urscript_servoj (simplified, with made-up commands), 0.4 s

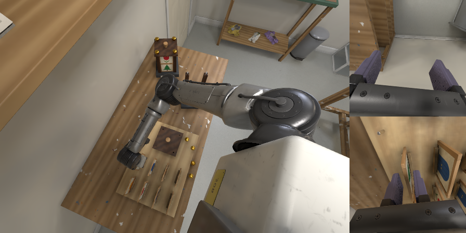R joints 56 16 -103 94 54 -72 -10, 379 -10 89, 0 0 -100, -99 -13 0, 23. L joints 76 101 -103 122 77 -66 24, 279 518 287, 0 0 -100, 0 100 0, 94. Torso joints 618. Base. Head -62 68. Camera 186 -50 861, 17 -33 -93, -89 -46 0
right: servoj([0.9705, 0.2872, -1.8063, 1.6338, 0.9339, -1.2538, -0.1800])
right: rq_move(191)
left: servoj([1.3262, 1.7656, -1.8004, 2.1336, 1.3482, -1.1512, 0.4104])
left: rq_move(0)
set_torso([0.618])
set_base([0.000, 0.000, 0.0000])
set_head([-1.0879, 1.1949])

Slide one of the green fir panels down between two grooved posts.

right: servoj([0.9716, 0.2882, -1.8056, 1.6370, 0.9345, -1.2558, -0.1790])
right: rq_move(254)
